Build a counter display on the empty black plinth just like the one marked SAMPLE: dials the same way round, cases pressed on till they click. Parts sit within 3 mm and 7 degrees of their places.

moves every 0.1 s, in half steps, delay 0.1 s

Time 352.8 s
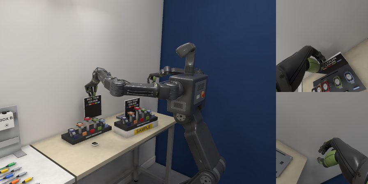C512 R532586736470593523427462557016t515531625i524562625m506562625r490540566l478539559e641559717 L415593623499600501577501436000t515460625i524445626m506445625r490457556l478458550e472558542

L455510435e505504475
L458516441
L465520450
L474526464
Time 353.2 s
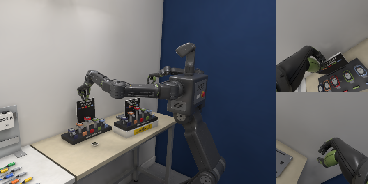C512 R532586736470593523427462556016t515531625i524562625m506562625r490540566l478539559e641559717 L405597611499600502577502436000t515460625i524445626m506445625r490457556l478458550e473559537

L485526476
L494526488499500503500
L499524494
L501520497
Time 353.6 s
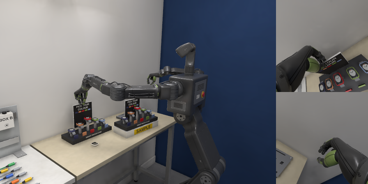C512 R532586736470593523427462557016t515531625i524562625m506562625r490540566l478539559e641559717 L403603608498600501577502436000t515460625i524445626m506445625r490457556l478458550e474562536

L502512499
L502504499
hold
hold
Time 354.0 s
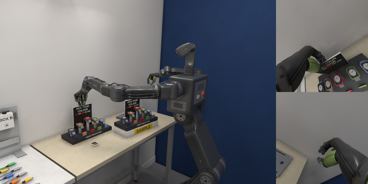C512 R532586736470593523427462557016t515531625i524562625m506562625r490540566l478539559e641559717 L402605608498600501577502436000t515460625i524445626m506445625r490457556l478458550e474563536

hold
hold
L505496502
hold
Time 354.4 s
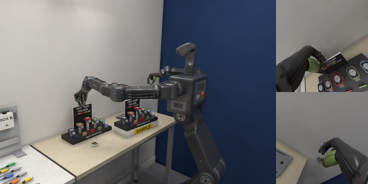C512 R532586736470593523427462557016t515531625i524562625m506562625r490540566l478539559e641559717 L403605608498600501577502436000t515460625i524445626m506445625r490457556l478458550e474563536

L503496501
hold
hold
hold
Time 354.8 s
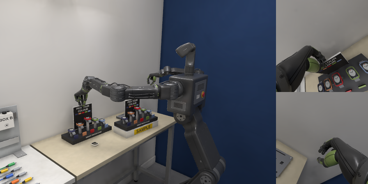C512 R532586736470593523427462557016t515531625i524562625m506562625r490540566l478539559e641559717 L403605608498600501577502436000t515460625i524445626m506445625r490457556l478458550e474563536

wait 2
L503500501498498501500
L504500503496498502500
L505502504497498504500
L505502504496500505500
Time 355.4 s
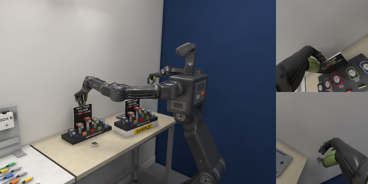C512 R532586736470593523427462557016t515531625i524562625m506562625r490540566l478539559e641559717 L403605609497600500577502437000t515460625i524445626m506445625r490457556l478458550e473563536

L505504502
L504502500
L504504498
L502504499
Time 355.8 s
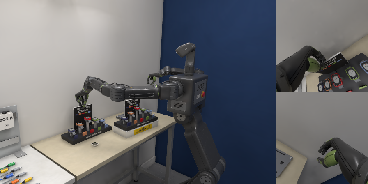C512 R532586736470593523427462557016t515531625i524562625m506562625r490540566l478539559e641559717 L403606609496600498577502436000t515460625i524445626m506445625r490457556l478458550e473563536

L505502502
L506498503
L502500499502500499500
L500500496504500498500t503484494i497510496
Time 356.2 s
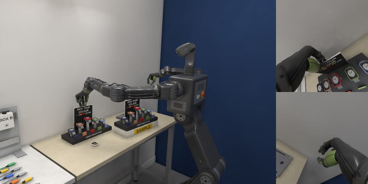C512 R532586736470593523427462557016t515531625i524562625m506562625r490540566l478539559e641559717 L404607610496600498577502436000t515460625i524445626m506445625r490457556l478458550e473564536

L498502492505500497500
L495500491504500495500
L496500493
L501498497502500499500
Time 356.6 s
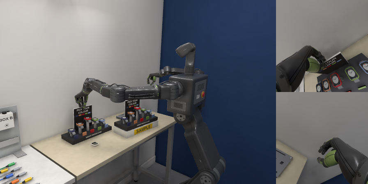C512 R532586736470593523427462557016t515531625i524562625m506562625r490540566l478539559e641559717 L403608608498600501577502437000t515460625i523445626m506445625r490457556l478458550e473564536

hold
hold
L502504499
L501510497
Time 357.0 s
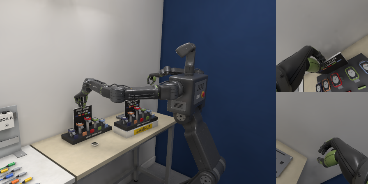C512 R532586736470593523427462557016t515531625i524562625m506562625r490540566l478539559e641559717 L403608608498600502577502437000t515460625i523445626m506445625r490457556l478458550e474565536

L502512499
L502510499
L502508499
L504504498
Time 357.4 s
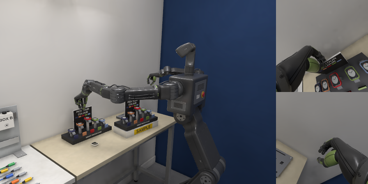C512 R532586736470593523427462557016t515531625i524562625m506562625r490540566l478539559e641559717 L402611608499600502577502437000t515460625i523445626m506445625r490457556l478458550e474566536

hold
hold
L502500499
hold
Lt499504500i500497501m500497500
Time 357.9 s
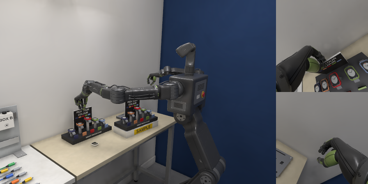C512 R532586736470593523427462557016t515531625i524562625m506562625r490540566l478539559e641559717 L402612608498600502577502437000t515460625i523445626m506445625r490457556l478458550e474566536

Lt500504499i500497500
Li500497500m501497500
Lt500505499i500497500m501496500
L502498499t499503500i500497500m500498500
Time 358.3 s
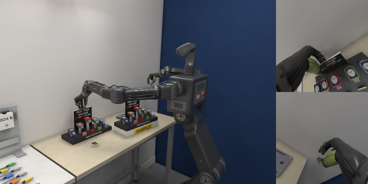C512 R532586736470593523427462557016t515531625i524562625m506562625r490540566l478539559e641559717 L402612608499600501577502437008t514464624i523442626m507441625r490457556l478458550e474566536

Lt499501501i499497500m499499500
hold
Lm499500500
Li499500500m499500500
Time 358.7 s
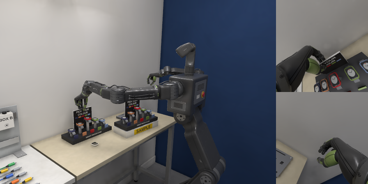C512 R532586736470593523427462557016t515531625i524562625m506562625r490540566l478539559e641559717 L402612608499600502577502437011t514466625i522439626m505440625r490457556l478458550e474566536

Lm499500500
hold
Lm499500500
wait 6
L502496499
hold
L502492499
L504490498
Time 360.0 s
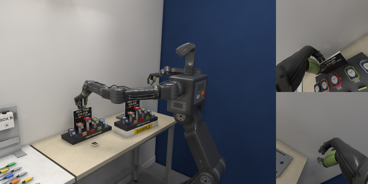C512 R532586736470593523427462557016t515531625i524562625m506562625r490540566l478539559e641559717 L402612608498600502577502437011t514466625i521439626m504440625r490457556l478458550e474566536

L504486498
L502482499
L502480499e499486503
L502478499
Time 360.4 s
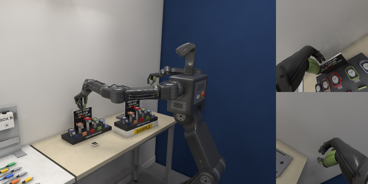C512 R532586736470593523427462557016t515531625i524562625m506562625r490540566l478539559e641559717 L402609608498600502577502437011t514466625i521439626m504440625r490457556l478458550e474564536

L502480499
L502486499
hold
hold
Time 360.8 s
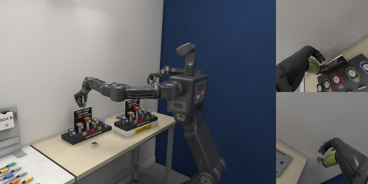C512 R532586736470593523427462557016t515531625i524562625m506562625r490540566l478539559e641559717 L402606608498600502577502437011t514466625i521439626m504440625r490457556l478458550e473563536

hold
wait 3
L515490499501500502500t501512500i502490500m503489500r500503510l501503509
L532480501505498504500t501518500i502483500m503482500
L550468501507498510500t501516500m502485500
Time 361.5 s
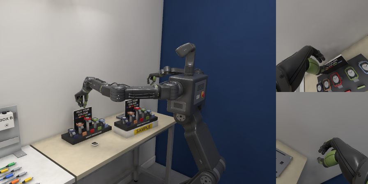C512 R532586736470593523427462557016t515531625i524562625m506562625r490540566l478539559e641559717 L407604609496600503578505437036t514478625i523427626m506427625r490460565l479461558e474562533

L564460503512498514500
L578454502516498519500r500500501
L586452505517498520500
L586450505517498520500
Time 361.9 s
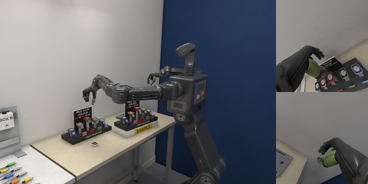C512 R532586736470593523427462557016t515531625i524562625m506562625r490540566l478539559e641559717 L420596610484598513577521440046t515484625i523422626m506423625r490460566l479461559e480562519

L582452507516498519500
L568462505512500514500
L554472504509500509500
L538478503505500506500
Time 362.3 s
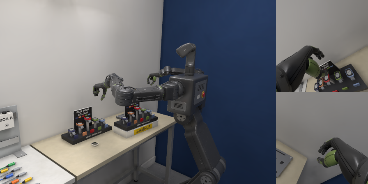C512 R532586736470593523427462557016t515531625i524562625m506562625r490540566l478539559e641559717 L434587611472594522574535443046t515484625i523422626m506423625r490460566l479461559e484562512

L527484500503500505500
L515490499
hold
hold
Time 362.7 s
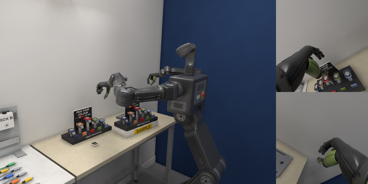C512 R532586736470593523427462557016t515531625i524562625m506562625r490540566l478539559e641559717 L438585611470593523573538444046t515484625i523422626m506423625r490460566l479461559e484562511

hold
hold
hold
hold
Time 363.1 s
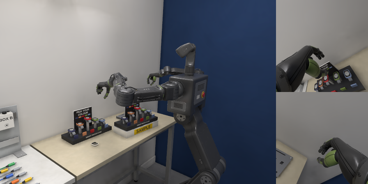C512 R532586736470593523427462557016t515531625i524562625m506562625r490540566l478539559e641559717 L438585611470593523573538444046t515484625i523422626m506423625r490460566l479461559e484562511

hold
hold
hold
hold
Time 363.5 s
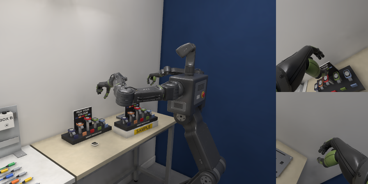C512 R532586736470593523427462557016t515531625i524562625m506562625r490540566l478539559e641559717 L438585611470593523573538444046t515484625i523422626m506423625r490460566l479461559e484561511

done
